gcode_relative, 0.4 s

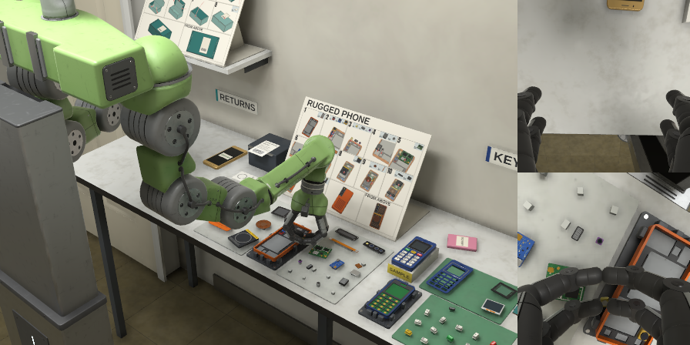R 495 -211 38, -21 2 -98, -47 88 12, 0, tips 18 -8 130, 18 6 130, -18 10 132, -18 -9 131. L 532 357 164, 0 0 -100, 0 -100 0, 126, tips 18 74 147, 18 -74 147, -18 -74 147, -18 74 147. Base. Camera -617 -1088 1077, 63 59 -50, 66 -75 -3

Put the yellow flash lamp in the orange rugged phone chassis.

T1 G91 G1 X31.7 Y66.5 Z-3.9 A3.4 B-0.3 C-20.8 S0.0
T2 G91 G1 X-0.1 Y0.3 Z0.0
